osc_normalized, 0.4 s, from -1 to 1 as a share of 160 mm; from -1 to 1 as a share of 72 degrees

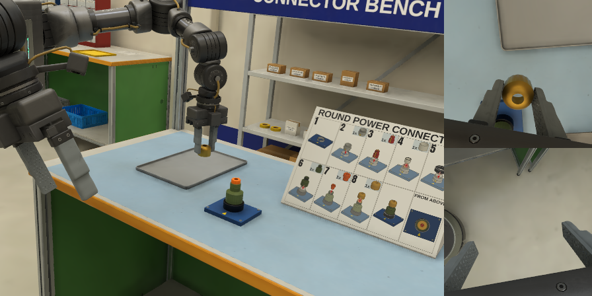R 386 -426 305, 42 2 -91, 66 -69 30, 110. L 542 275 134, -1 0 -100, 80 60 -1, 37. Base. Camera 575 -962 551, 1 95 -32, 100 1 8

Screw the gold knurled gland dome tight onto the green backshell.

[0.000, 0.000, 0.000, 0.000, 0.000, 0.000, -1.00, 0.408, -0.573, 0.074, 0.004, 0.002, 0.534, 0.53, 0.000, 0.000, 0.000]
